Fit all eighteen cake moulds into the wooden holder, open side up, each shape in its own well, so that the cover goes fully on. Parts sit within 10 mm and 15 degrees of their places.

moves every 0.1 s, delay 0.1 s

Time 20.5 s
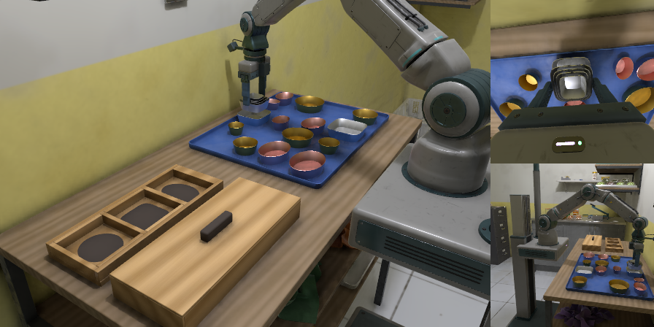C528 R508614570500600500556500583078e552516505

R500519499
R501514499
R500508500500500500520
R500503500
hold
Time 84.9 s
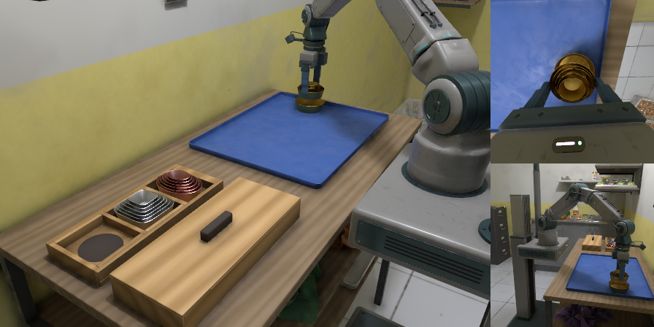C528 R555612597500600499550501587088e579516521

hold
hold
R499508500
R499517500
R499521500
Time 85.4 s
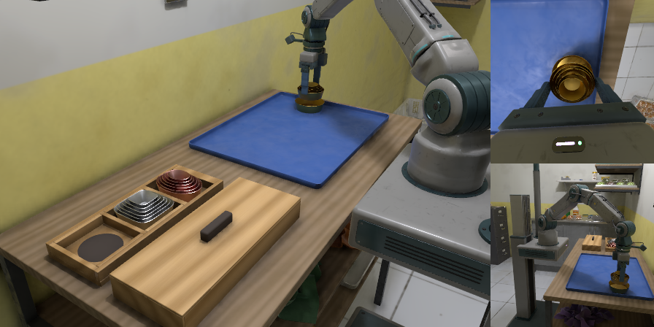C528 R555614597500600500550500587088e578518521

R500520500
R500514499
R500508499501500501521
R500503500
R501500500500500500500
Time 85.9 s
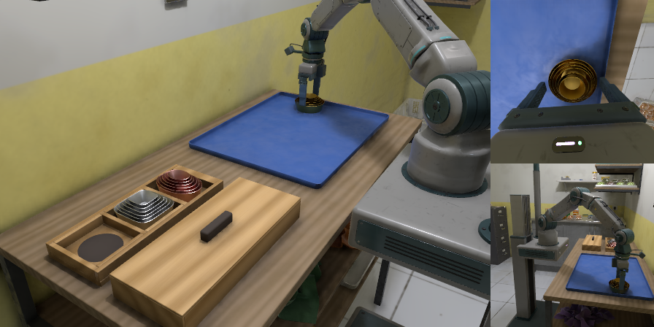C528 R555622597499600500550500587109e578522524

hold
R500500500
R500503500
R500506500
R500505500
